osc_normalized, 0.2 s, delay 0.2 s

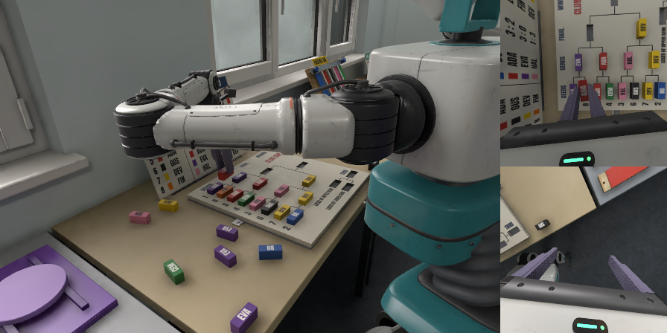R 340 -419 175, 0 0 -100, -19 -98 0, 128. L 513 251 95, 14 -22 -97, -85 -53 -1, 20. Base. Camera -248 570 488, 80 -42 -43, -48 -88 -4

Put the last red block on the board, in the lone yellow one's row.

[0.000, 0.000, 0.000, 0.000, 0.000, 0.000, -1.00, 0.093, -0.298, -0.023, -0.003, -0.002, -0.052, 1.00, 0.000, 0.000, 0.000]
